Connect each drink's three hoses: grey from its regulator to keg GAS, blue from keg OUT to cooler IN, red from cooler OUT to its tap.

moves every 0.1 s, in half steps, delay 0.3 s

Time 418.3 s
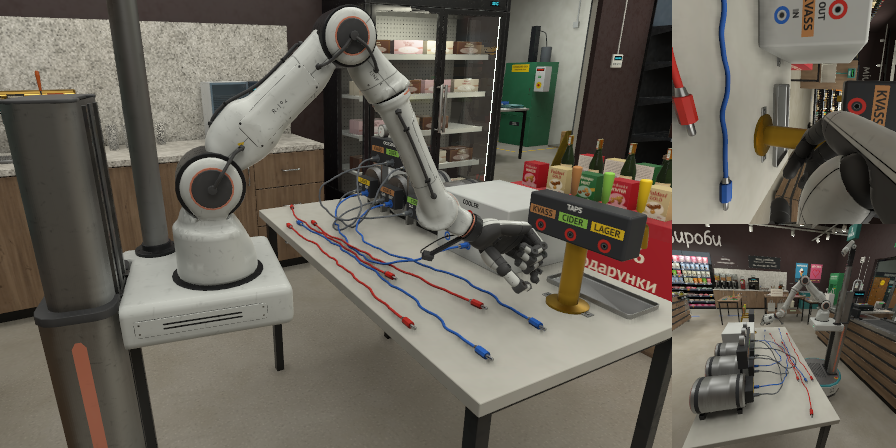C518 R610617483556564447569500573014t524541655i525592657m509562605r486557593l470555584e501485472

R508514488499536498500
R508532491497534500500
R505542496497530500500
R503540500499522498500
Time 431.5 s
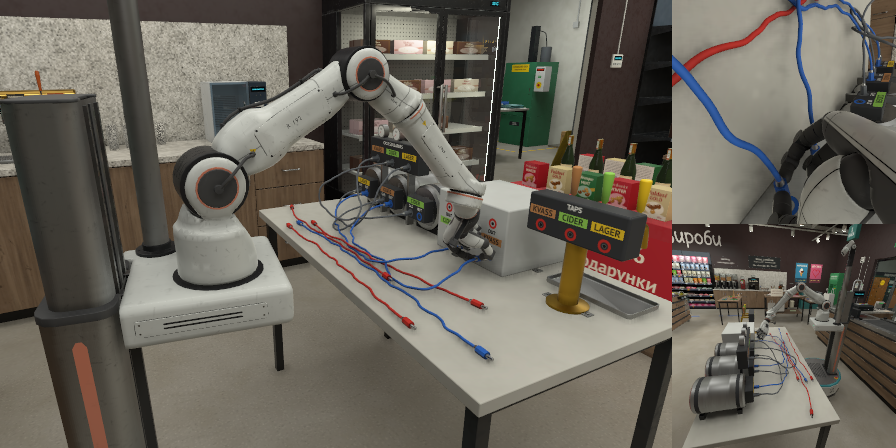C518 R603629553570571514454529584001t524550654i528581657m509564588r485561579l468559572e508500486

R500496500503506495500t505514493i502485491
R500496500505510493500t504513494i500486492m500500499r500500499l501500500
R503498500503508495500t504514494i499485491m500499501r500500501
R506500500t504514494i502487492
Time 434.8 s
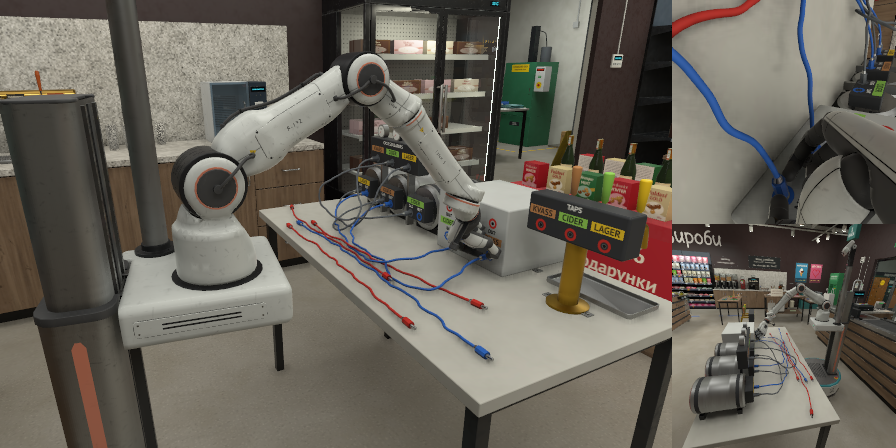C518 R608629555575565513460528587011t526543654i525589656m509563596r487559583l470556574e509503487

R477506491497498497500t499503500i500498500m500500503r500500507l498502508
R459508483499498496500t500505500i501495500r500499504l500501500
R456504480502498493500r500500502l501500496
R473498484500500494500t500503500i500495500l502500496
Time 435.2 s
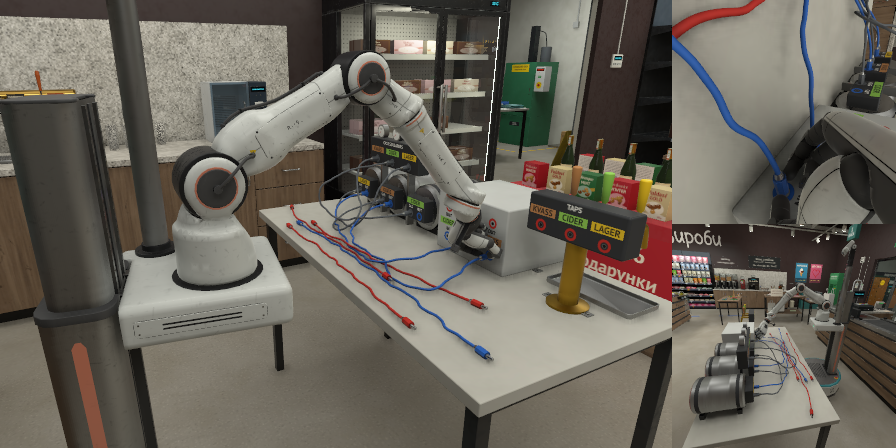C518 R607629554576563515459529586009t524545654i525589657m509561603r487558592l467555589e509501486

Rt500502500i500495500r499500499
R497498497t500502500i501495500
Rt500503500i501495500l501500500
Rt500504500i501495500
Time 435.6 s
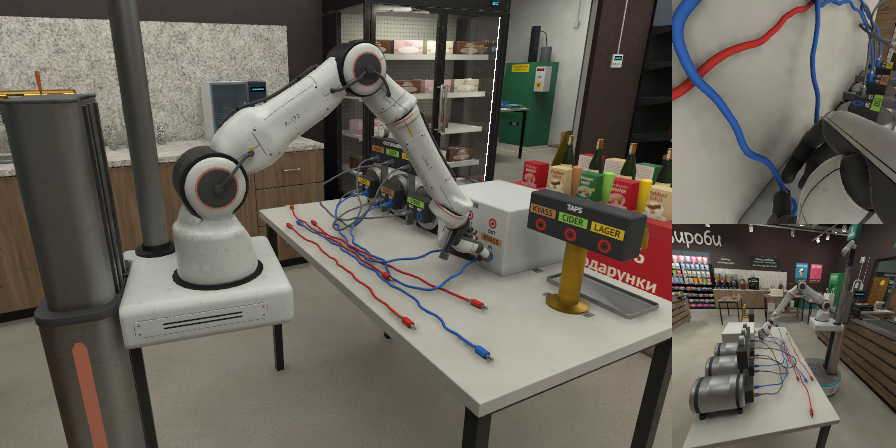C518 R601629552578560517459530586001t524549654i525583657m509561605r487557594l469555585e507498485

R499498498t500504500i500495500
Rt500504500i500494499
Rt500505500i500499499
R506498500t500505498i501494497r500500499
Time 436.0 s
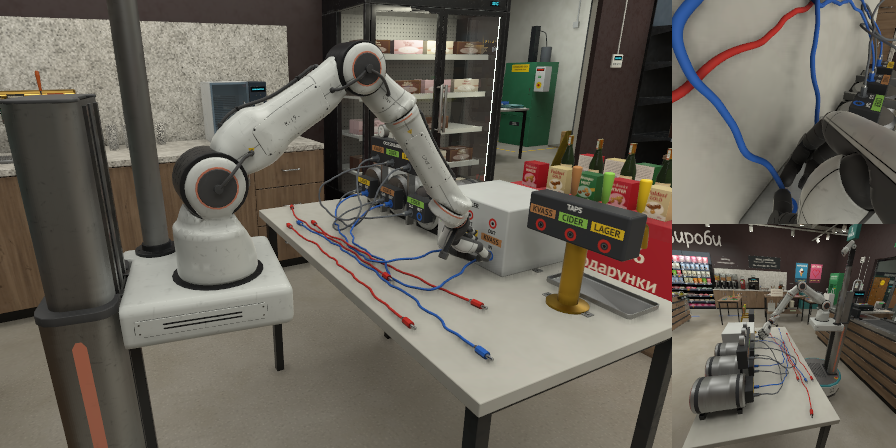C518 R601630552578560516459530586000t525552655i526578658m509561605r486557594l470555585e506498485

R511498504t502516491i504483490m500501497r500501496l500501497
R515496505t504526484i506473482m500499495r500500496l501500496
R521494506t505531481i507470478m500500495r500500496l501501496
R526494509i507470479m500500495r499500496l501501496
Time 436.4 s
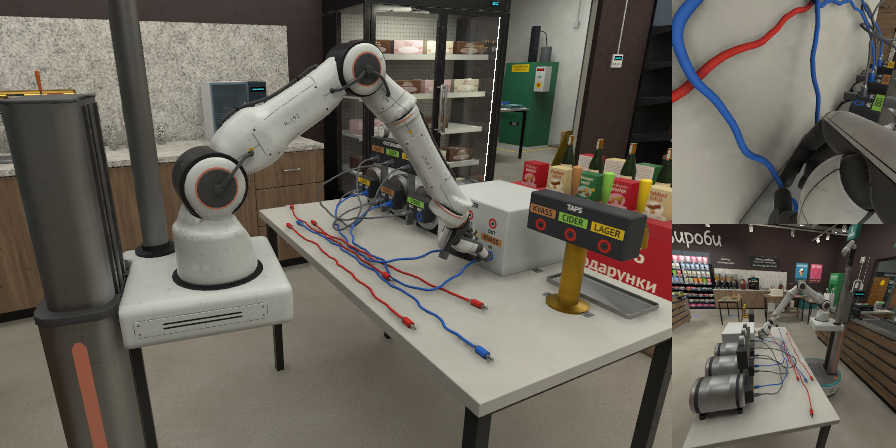C518 R601630552578560516459530586000t524553655i526578657m509562604r486557593l470556584e507498486

R530494511502500499500m500500495r499500496
R536492511t504531482m500500496r500501496l500501497
R541492514m500500496r500501496l500501497
R536496514m500500496r500501496l500501497
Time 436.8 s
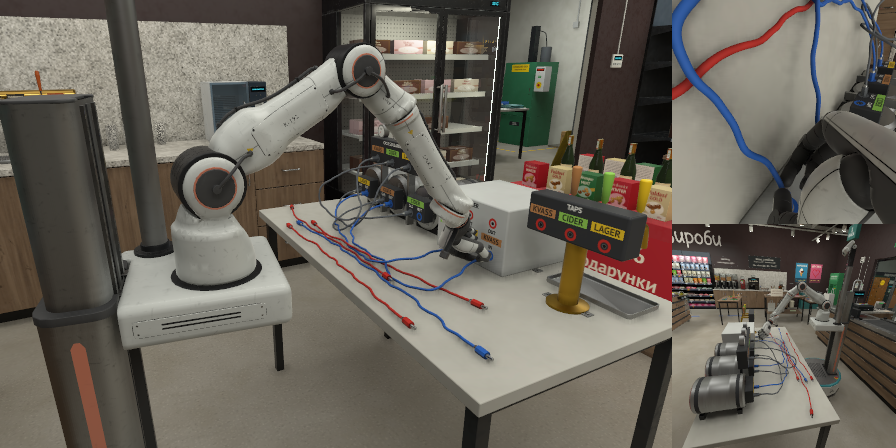C518 R601630552578561516458530586000t525553654i526578657m509562597r486557587l470557579e507499486

R526498512m500500496r500501496l500501497
Ri506471481m500501497r500501497l500501497
R523496509
R518496506m500502498r499502498
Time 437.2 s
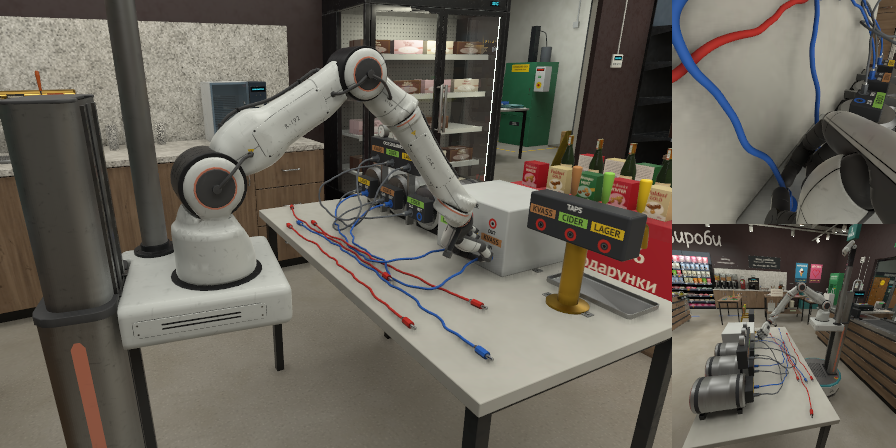C518 R603630554578561517458530586000t528553654i527577656m510562592r486558583l469558575e508501486

R511494501
R505496496
R498496494
R496496493
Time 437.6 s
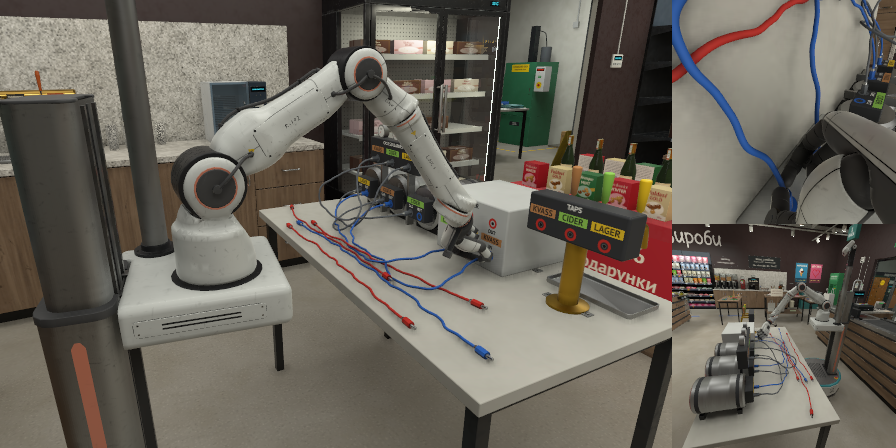C518 R603630553578561517458530586000t528553655i527577656m510564590r486560580l469559573e508500486

hold
hold
R500494497i507470479r500501499
hold
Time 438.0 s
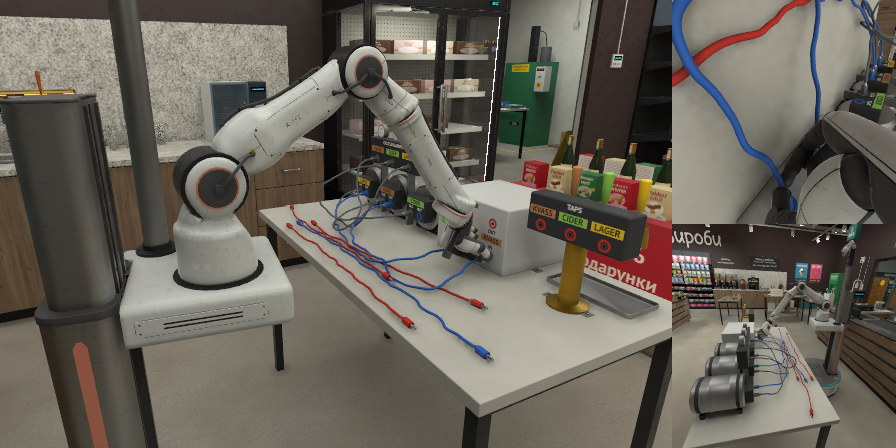C518 R603630553578561517458530586000t527554655i526577657m510564589r486560580l469559573e507499486

Rt501523486i505477485m500499503r500500502l501499502
Rt499507494i502494494m500497506r500496505l501498505
Rt497495499i499507499m499500510r500498508l501497510
Rt497492499i499510499m499500512r500499506l500498506
Rt497492500i498510500r500499504
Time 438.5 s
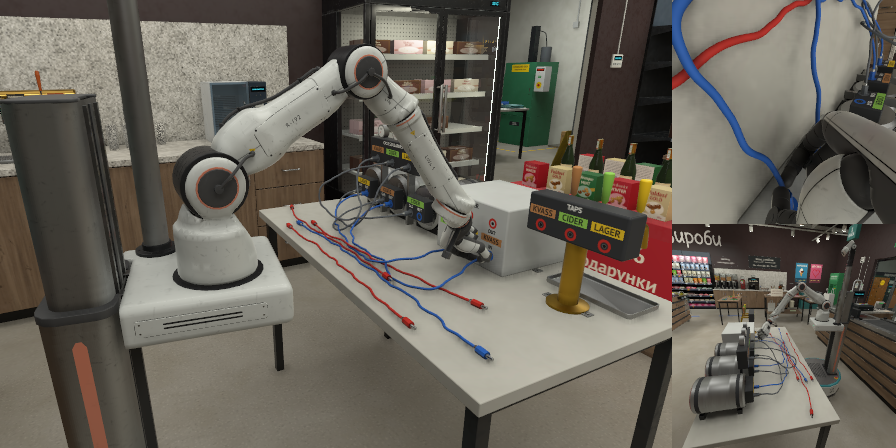C518 R603630553578561517458530586000t527554655i526577657m510562592r486559582l469558575e507499486

Rt499496500i499504500m500499505r500500503l501500503
Rm500500503r500500503
R496496498t501499500i500501500r500500503
R487478500502504499500t500495500i499505500m500500501r500500503l500500502
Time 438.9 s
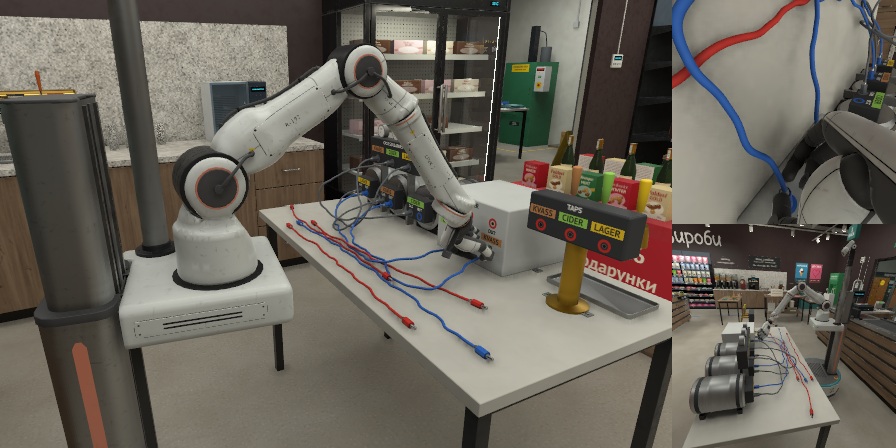C518 R603629553578560516459530586007t524546654i525588656m509562604r486557589l469556581e507499486

R476458500503508500500
R466450482504518499500r500500502
R462454459506528498500
R462464443506532498500
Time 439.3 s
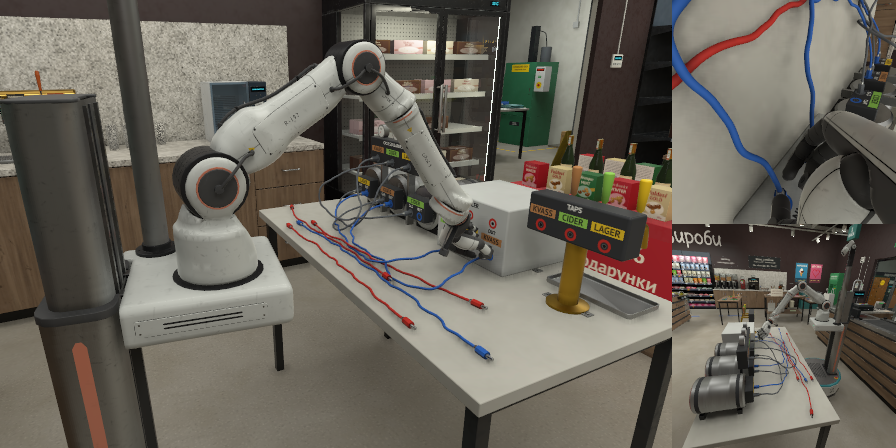C518 R600625553579560515461529588013t524543654i524592656m509562606r486558593l469556585e504495485

R465472438506532498500
R465478435506534498500
R463480432506536498500
R460484432506538498500
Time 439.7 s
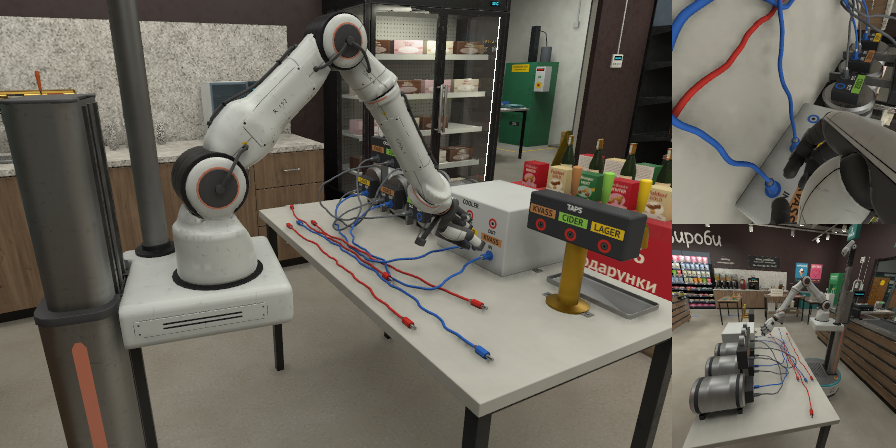C518 R592617542581558500482525595014t524541654i524592656m509562606r486557594l469556585e495484482

R455486433505538496500
R451490437505538496500
R449494438505538496500
R448498439506538498500
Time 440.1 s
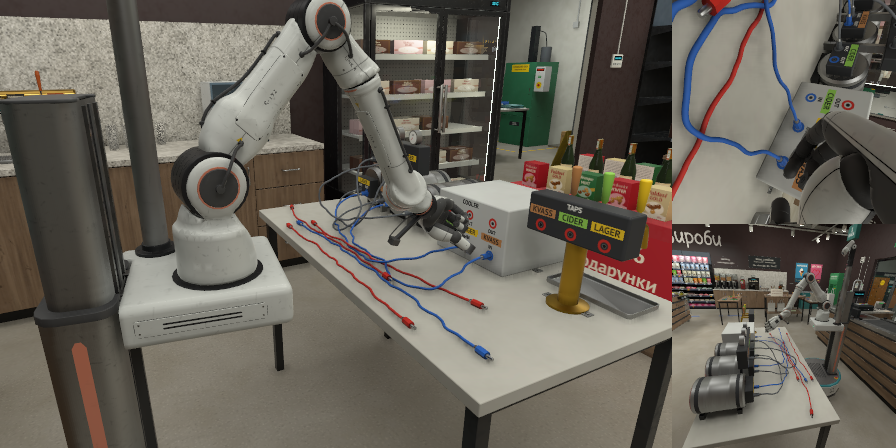C518 R584613527580558482508519598014t524541654i524592656m509562606r486557594l469556585e487476480

R448500439506538498500
R445500439505538496500
R444502440503538497500
R443504443503538497500
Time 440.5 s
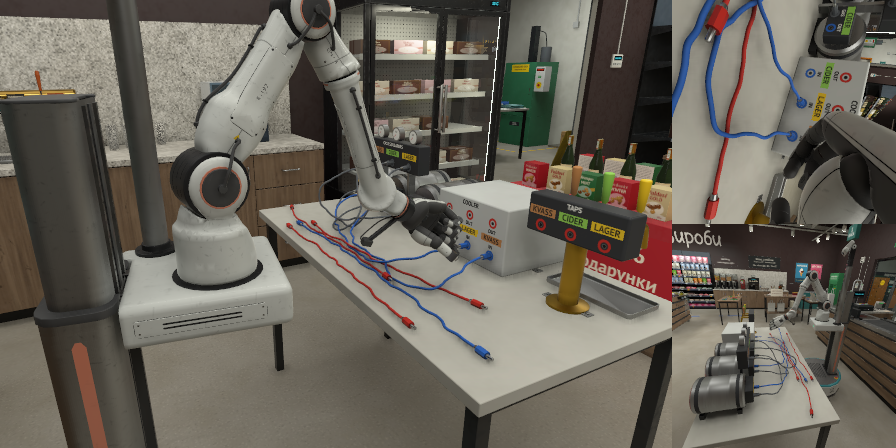C518 R572612513573558464535513593014t524541654i524592656m509562606r486557594l469556585e481472480

R443504443505538496500
R442506442505538496500
R443506443506536498500
R443506443506536498500
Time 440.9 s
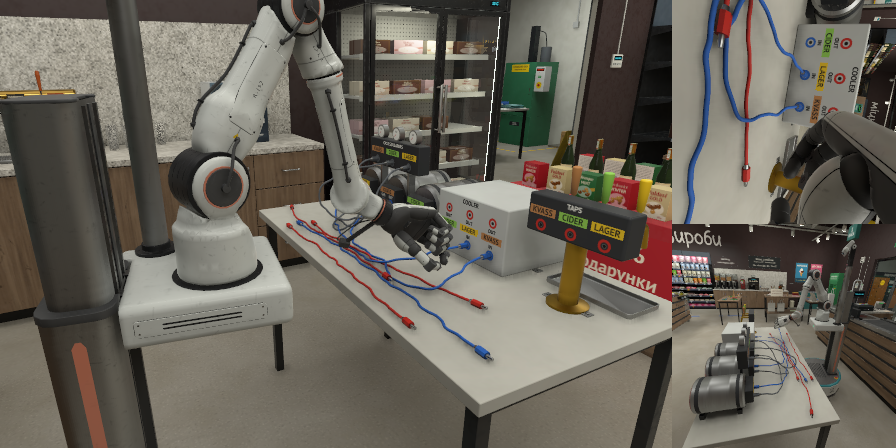C518 R561613501563559450556509582014t524541654i524593656m509562606r486557594l469556585e477471482

R443506443505538496500
R449516446503538497500
R454532453504536499500
R470544468503528497500
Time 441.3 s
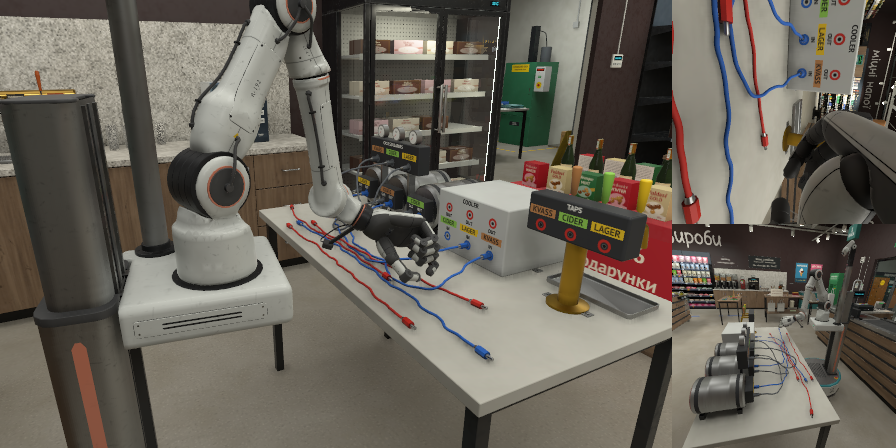C518 R546614487548561437578503562014t524541654i524593656m509562606r486557594l469556585e472470485

R488550486502518499500
R499538498500508500500
R500516500
hold
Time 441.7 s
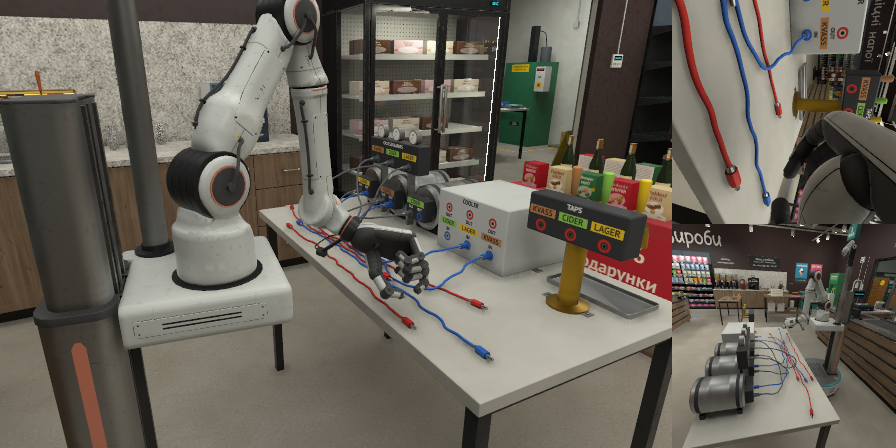C518 R539622479536563431589500546014t524541654i524593656m509562606r486557594l469556585e475474491

hold
R500502497
R500518500t500498500i500501500
R500538500
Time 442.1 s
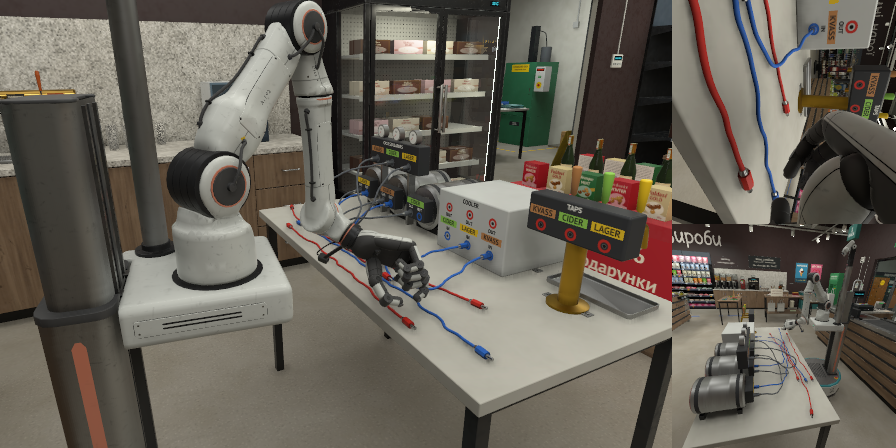C518 R539625480534563430590500544014t524541654i524593656m509562606r486557594l469556585e478478495

R500550503
R500552503503500500500
R498542501
R497530497
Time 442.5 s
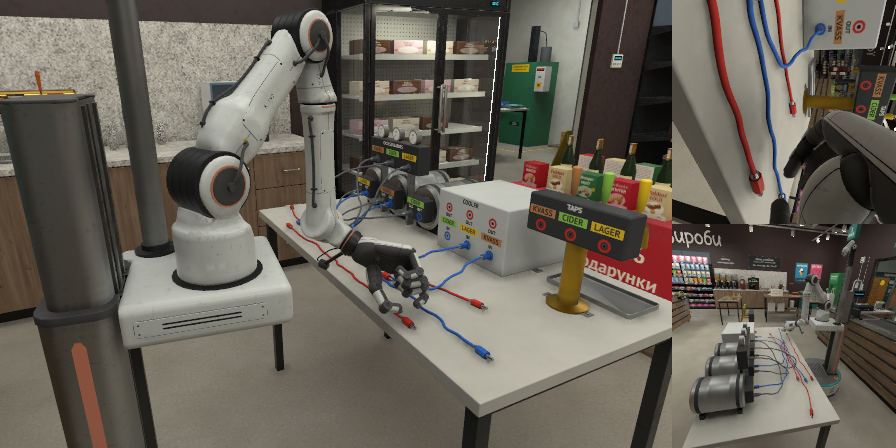C518 R539632480534563430590500544017t524539654i524593656m509562606r486557594l469556585e482485500

R499514498
hold
Rt501500501
Rt501504501i500498501
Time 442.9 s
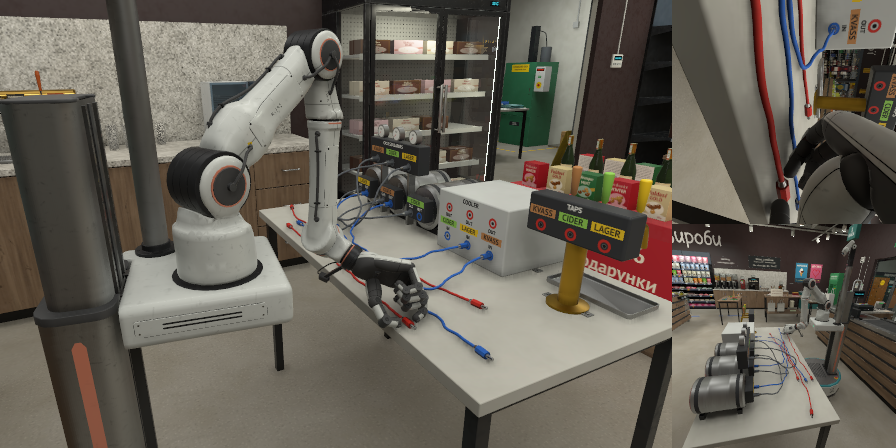C518 R539639480534563430590500544017t523539654i524593656m509562606r486557594l469556585e486491505

Rt502506501i501496501
Rt502505500i501495500
R499502496i501494500
Ri501494500
Rt501501500i501495500
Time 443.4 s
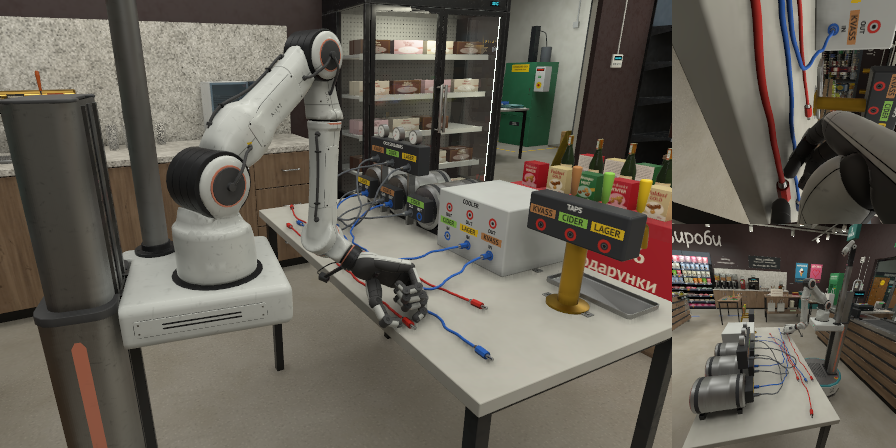C518 R539639481534564431590500544014t523542655i524593657m509562605r486557594l469556585e486491504

Rt501502500i501494499
Rt501503500i501494499
Rt500503500
Rt500503500i500495500
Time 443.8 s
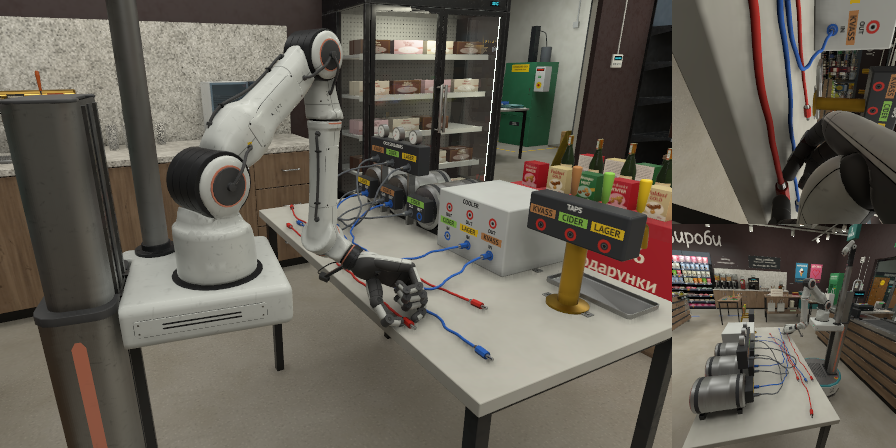C518 R539639481534564431590499544008t524545654i525587657m509561605r486557594l469556585e486491504

Rt500503500i500495500
Rt501503500
Rt501504498i501495497m500500499r500500499l501500499
Rt502515492i503484491m500500496r500500496l501500496
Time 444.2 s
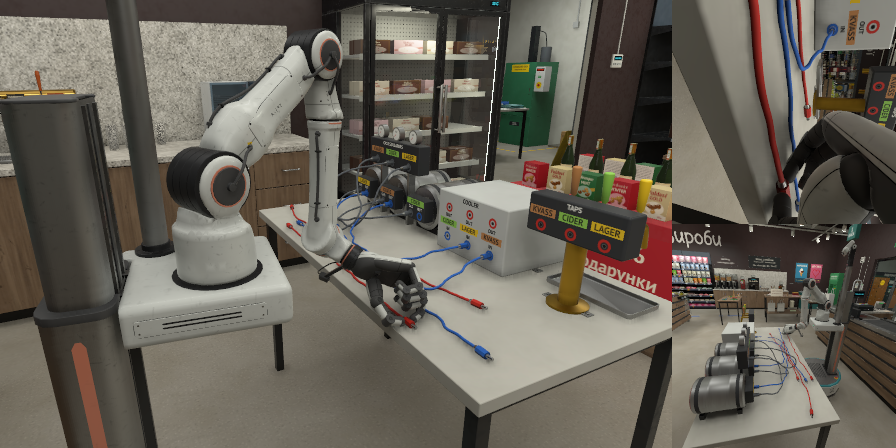C518 R539639481534564431590499544003t524548654i525584657m509561605r486557594l469556585e486491504

Rt504525486i505475484m500499495
Rt504527485i506474483m500500495r500500496l501501496
Rt504528485i506473483m500500495r500500496l501501496
Rm500500495r500500496
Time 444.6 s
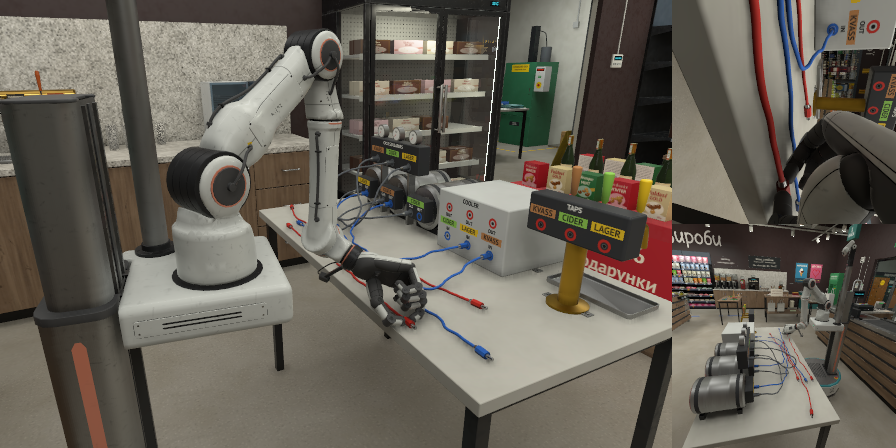C518 R539639481534564431590499544001t524550653i526582656m509561602r486557591l470556582e486491504

Ri506472483m500500496r500501496l500501497
Rm500500496r500501496l500501497
Rm500500496r499501496l500501497
R498498494
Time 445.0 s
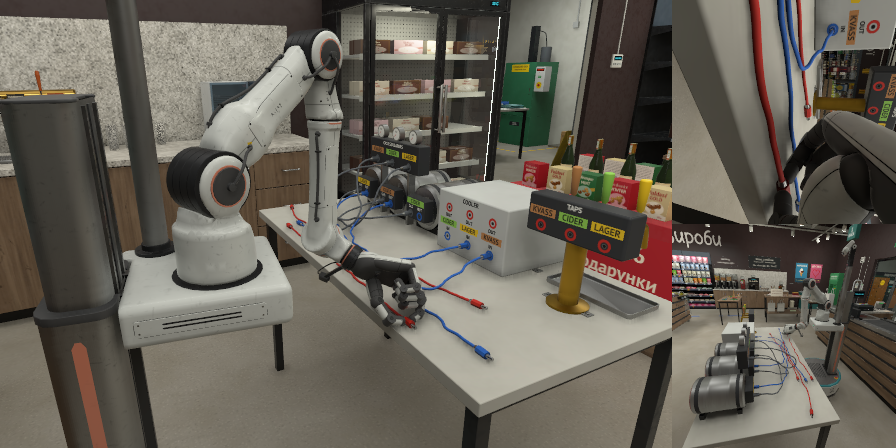C518 R539639481534564431590500544000t524550654i526583656m509561596r486557586l470557578e486491504

R498476494498498501500m500501497r499501497l500501497
R502450499500492500500
R520432514500482500500t504524486i505476484m500502497r500502497l500501497
R540428529500472500500t503520489i504479487m500501497r500502497
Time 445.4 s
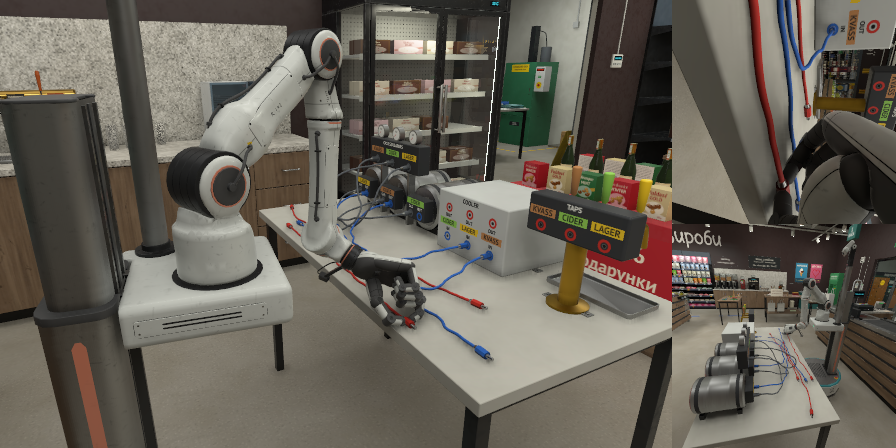C518 R539637480534564431590500544000t524550654i526582657m509561591r486558582l469558574e485489503

R557438538500466500500t503520490i504480488m500502498r500502498
R565450545500462500500t504522488i504477486r499502499
R568458545500462500500t504525487i504475484
R570456545503462500500t505528484i506473481m500500501r500501500
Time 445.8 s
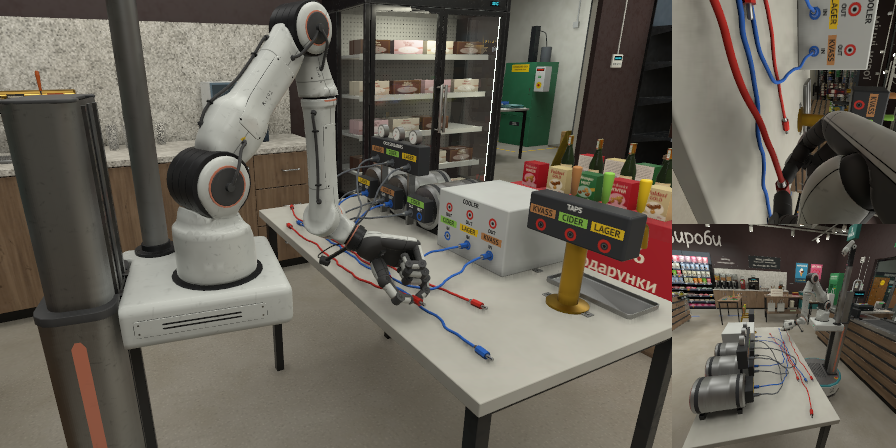C518 R547623487547563439579500561001t524550654i527582657m509563588r486560579l469559572e480477491

R571456539503462500500
R570456529503460500500l500500501
R570458517503462500500
R565462505503466500500
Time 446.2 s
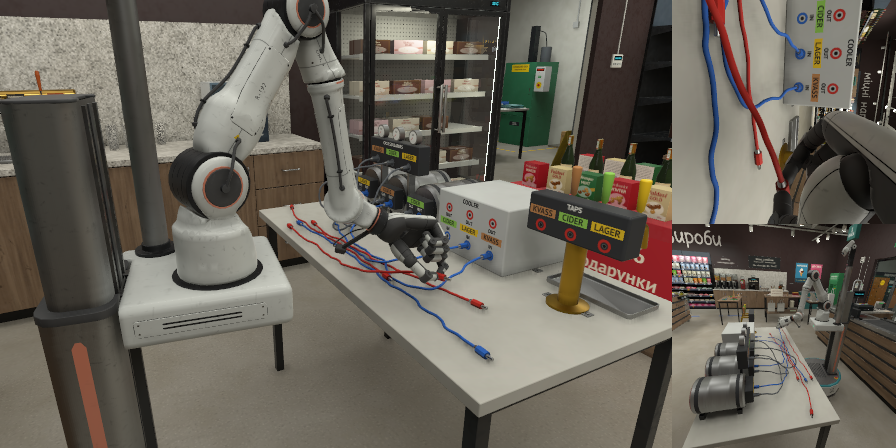C518 R563614497562563453560501580002t524550654i526582657m509564589r486561579l469559571e479471480

R561464498503466500500
R557468490503468500500
R555468484503472500500
R554470477503472500500
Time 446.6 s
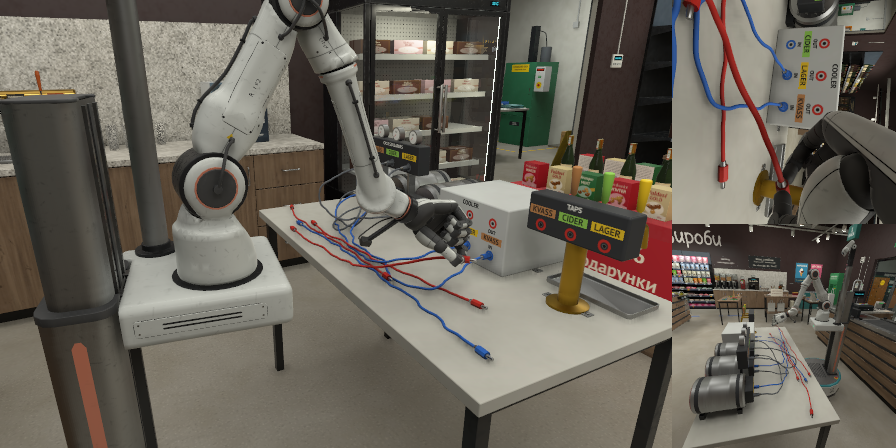C518 R578606501572563471536501593002t524550654i526582657m509564589r486561579l468560572e480469469

R555472472503472500500
R554474467501474502500
R555470463501474502500
R557470459501472502500
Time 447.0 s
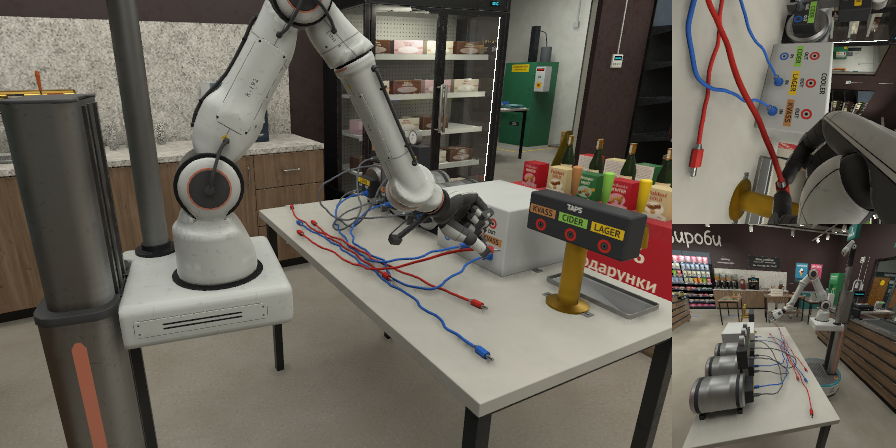C518 R589601498576563485518501598002t524550654i526582657m509564589r486561579l468560572e482469463

R562470452501470502500
R571466447501466502500
R576462445500462500500
R577462442500462500500
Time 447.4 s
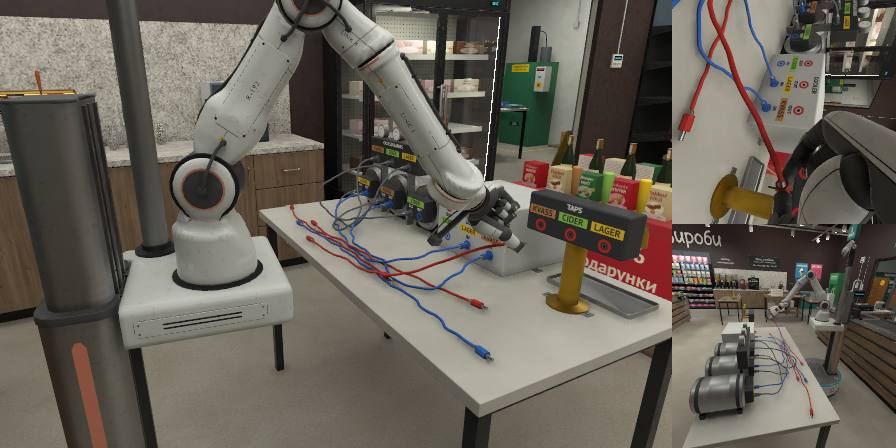C518 R603594490577564504495500600002t524550654i526582657m509564589r486561579l468560572e489472453

R571466447501466502500
R567470455500470500500
R562476465500472500500
R558486479502478499500
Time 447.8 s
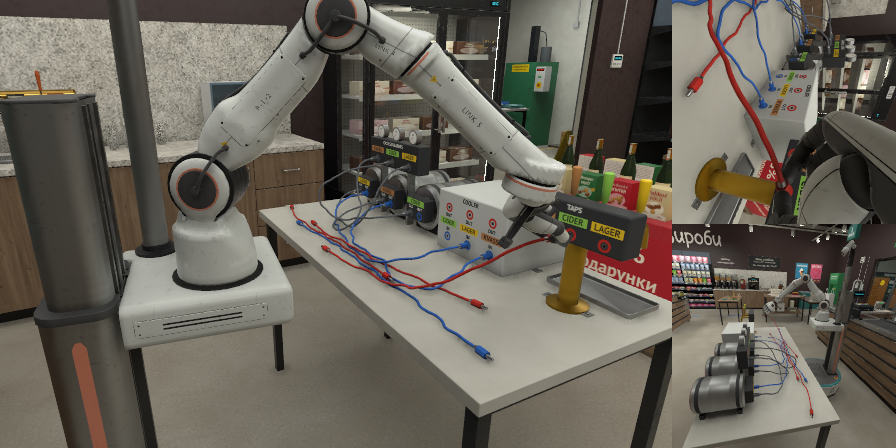C518 R618587480573564523470500595002t524550654i526582657m509564589r486561579l468560572e498480446

R551498498500486497500
R535504510500494497500
R513500510
hold
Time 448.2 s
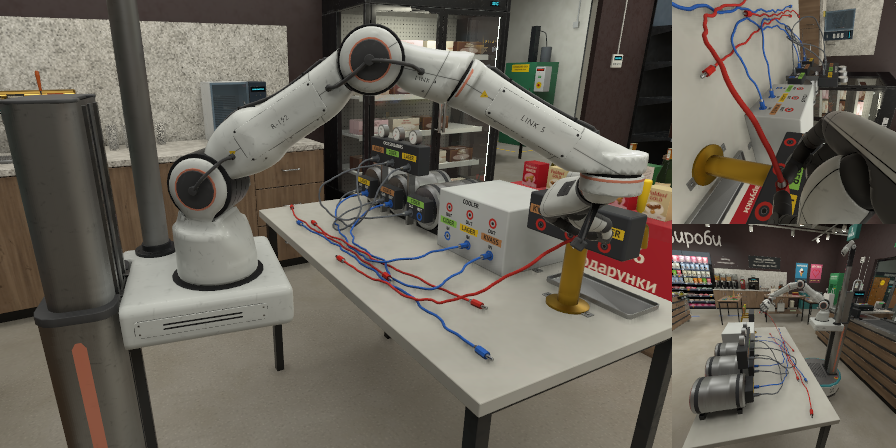C518 R632584474567565537452500587002t524550654i526582657m509564589r486561579l468560572e514499440

hold
hold
hold
hold
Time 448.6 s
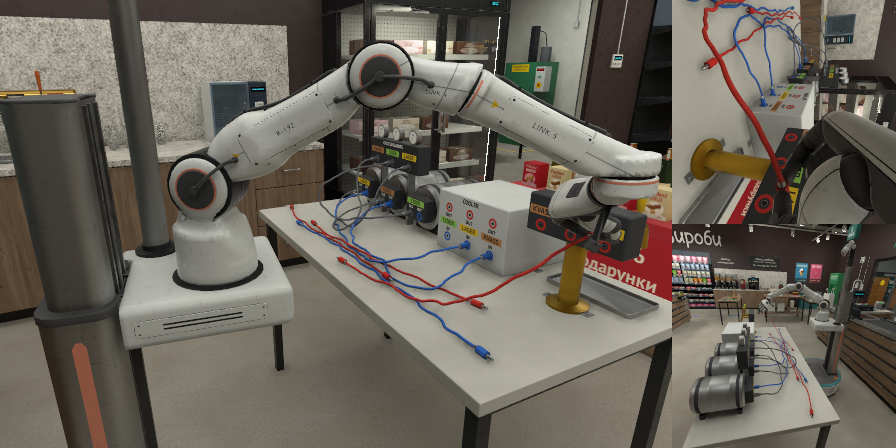C518 R634584475567564538451500587002t524550654i526582657m509564589r486561579l468560572e515501440

R497498503
hold
R497498503
hold
hold
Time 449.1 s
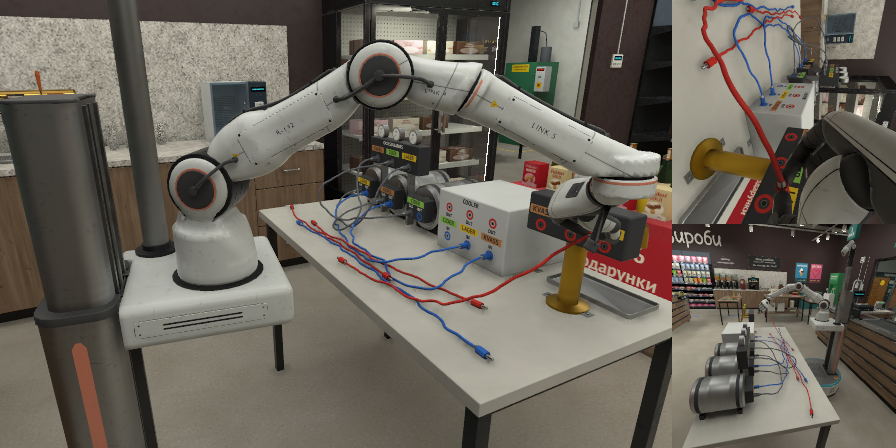C518 R634584476567564537451500587002t524550654i526582657m509564589r486561579l468560572e515501440

R500520503500504500500
R504542507500506500500
R512546511500506500500
R517528514500506500500
R511512509
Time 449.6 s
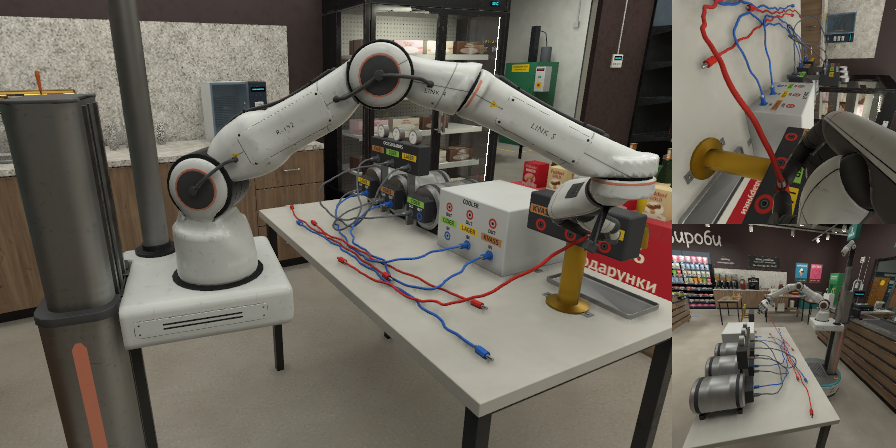C518 R634587476568564536453500588002t524550654i526582657m509564589r486561579l468560572e516502440

hold
Rt504526485i505474482l501500500
Rt503522488i504477485m500501498r499501499l501501499
Rt503518491i504481488m500501497r499501497l500501498
